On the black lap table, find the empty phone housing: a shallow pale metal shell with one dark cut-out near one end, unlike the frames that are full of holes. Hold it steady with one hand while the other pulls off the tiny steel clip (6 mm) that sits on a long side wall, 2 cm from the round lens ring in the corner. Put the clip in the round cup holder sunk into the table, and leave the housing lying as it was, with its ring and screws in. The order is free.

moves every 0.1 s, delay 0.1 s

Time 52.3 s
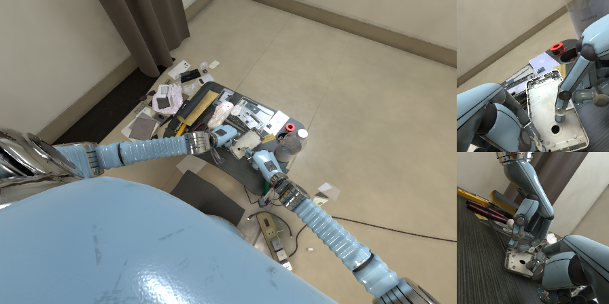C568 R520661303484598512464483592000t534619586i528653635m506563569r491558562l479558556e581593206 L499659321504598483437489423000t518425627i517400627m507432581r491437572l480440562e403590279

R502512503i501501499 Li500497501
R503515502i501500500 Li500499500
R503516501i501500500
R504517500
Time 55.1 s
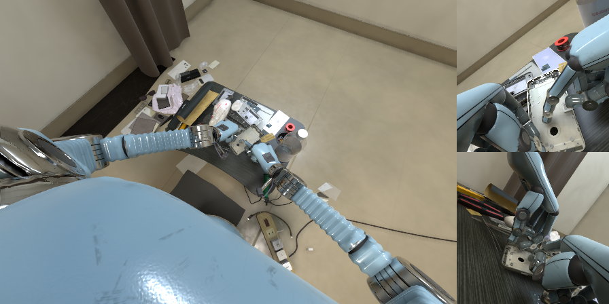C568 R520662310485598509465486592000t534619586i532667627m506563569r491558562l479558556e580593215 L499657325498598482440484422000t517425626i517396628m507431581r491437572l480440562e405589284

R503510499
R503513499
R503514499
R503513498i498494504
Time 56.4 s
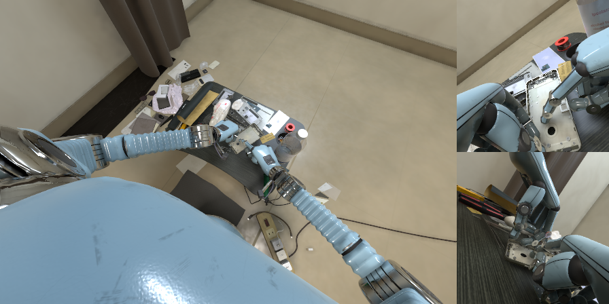C568 R522660308482598514464481591000t534619586i533672623m506563569r491558562l479558556e579589211 L501651323498598482440484422000t517425626i517396628m507431581r491437572l480440562e407583282

Ri496485509
Ri496484510
Ri496483510
Ri496481511 L500502502499502498500
R504512497i495480511 L500505505497505494500
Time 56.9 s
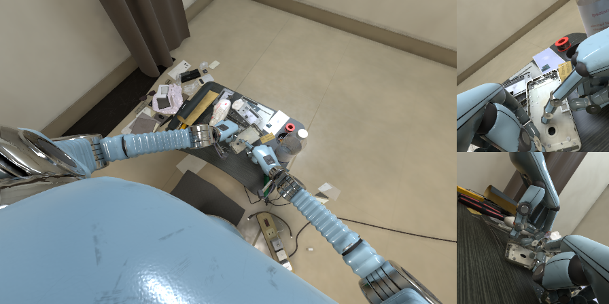C568 R522659308482597514464480591000t534619586i533672624m506563569r491558562l479558556e579589211 L501651323498598482440484422000t517425626i517396628m507431581r491437572l480440562e407583283

Ri495479511 L499505505497505493500
R504513495i495479511 L499505503498502495500
R505514495i495478511 L499504501
R505515495i495478512 L499503501499500499500
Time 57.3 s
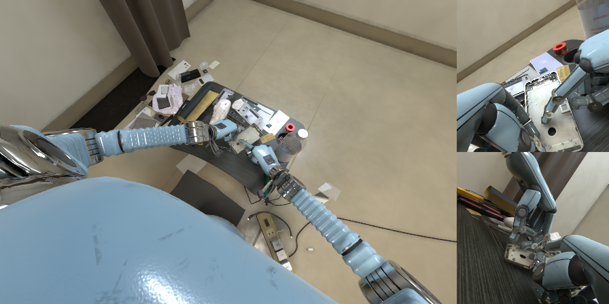C568 R522659308482597514464480591000t534619586i532670625m506563569r491558562l479558556e579589211 L501653324504598479434487426000t517425626i517396628m507431581r491437572l480440562e405580285

Ri495477512
Ri495476512
hold
Ri495475512
Ri495474512
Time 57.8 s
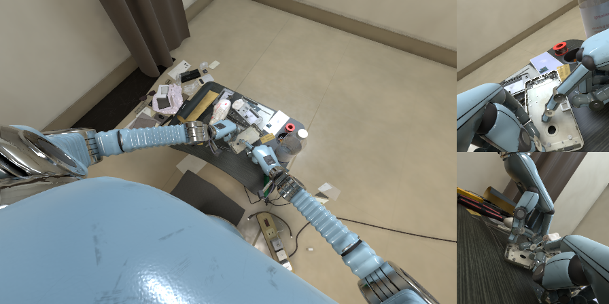C568 R522659308482597515464479591000t534619586i532670625m506563569r491558562l479558556e579590211 L501653324505597478434487426000t517425626i517396628m507431581r491437572l480440562e405580285

Ri495474512 L501501499
Ri495474512
R506515495i495474512 L500502498
R507515495i495473512 L499502498
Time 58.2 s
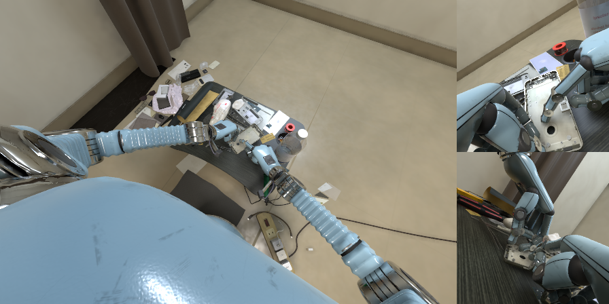C568 R522659309481597515465479591000t534619586i532669626m506563569r491558562l479558556e579590211 L501654324505597478434487426000t517425626i517396628m507431581r491437572l480440562e405580285

R507515496 L498502498
R507515496i495473512
Ri495473512 L498502499
Li500502499
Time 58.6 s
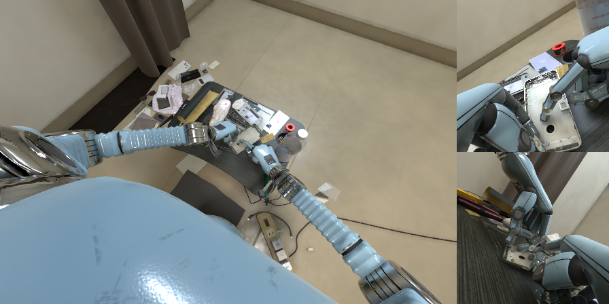C568 R522659309481597515464479591000t534619586i533667626m506563569r491558562l479558556e579589211 L501654324505597478434487426000t517425626i517395628m507431581r491437572l480440562e405581284

Ri494473512
hold
Ri493473512 Li500503500
Li500504500
R507515495 L497502499
Ri493473513
R507515496 L497501499i500505499
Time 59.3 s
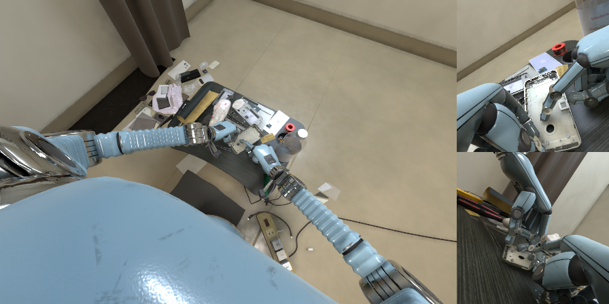C568 R522659309481597515464479591000t534619586i533667627m506563569r491558562l479558556e579589211 L501654323506597478434487426000t517425626i516394628m507431581r491437572l480440562e404580284

hold
Ri492474511 Li500506499
Li501507499
Ri492475511
Li501508498
hold
Ri493476510 L497501500i501509498
hold
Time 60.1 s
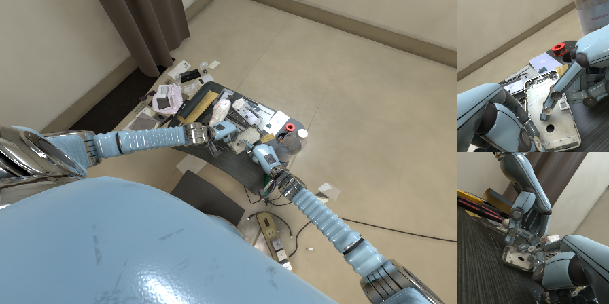C568 R522659309481597515464478591000t534619586i532666628m506563569r491558562l479558556e579589211 L501654323506597478434487426000t517425626i516394628m507431581r491437572l480440562e404580284

Li501510498
Ri493477509
hold
Ri493478509
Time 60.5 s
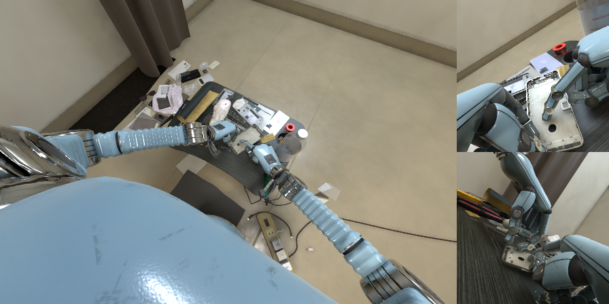C568 R522659309481597515464478591000t534619586i532665628m506563569r491558562l479558556e580589211 L500653324506597478434487426000t517425626i517396627m507432581r491437572l480440562e404580284

L499502499
Ri493478510 L500502500
R507516495 L501502501
Ri493478510 L502501501
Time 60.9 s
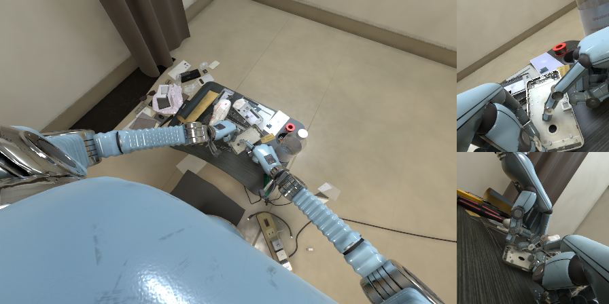C568 R522659309481597515464479591000t534619586i532666627m506563569r491558562l479558556e580589211 L501653324506597478434487426000t517425626i517398627m507432581r491437572l480440562e404580284

R506516495 L501499501501500499500i500506499
Ri494478510 L500495500503499497500i500505499
L500493500508497493500
L501495502515495487500i500499501m500499501
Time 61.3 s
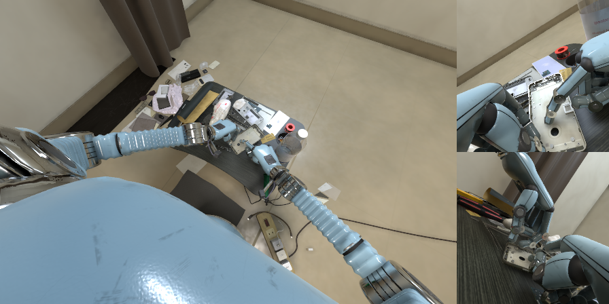C568 R522659309481597515464479591000t534619586i531666627m506563569r491558562l479558556e579589211 L501651324509598482434492425000t518426627i517400627m507432581r491437572l480440562e404581283

R505516495i494479510 L500498502518495485500i500497501m499499501
L498500501516495488500i501497501
Ri495479510 L499501500511496492500
Ri495478511 Li500499500
